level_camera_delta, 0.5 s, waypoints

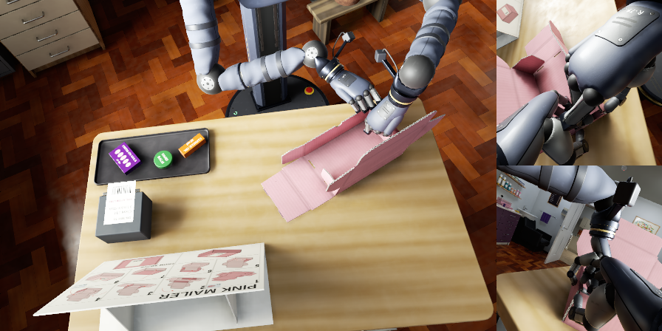R 255 883 596, 51 79 -34, 43 -58 -69, 9, tips 18 31 106, 17 68 107, 6 43 70, -10 41 62, -21 40 56. L 279 905 557, 32 92 21, 78 -39 49, 4, tips 17 -33 106, 19 -58 105, 6 -46 63, -10 -43 56, -22 -42 51. Camera 943, -9 89 44, 99 10 0

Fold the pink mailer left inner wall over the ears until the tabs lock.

R501499500501500501497t500502499i500494499m500501498r499501498l500501499 L501498499499500499496t503486490i501509498m500501500r500500501l500500500
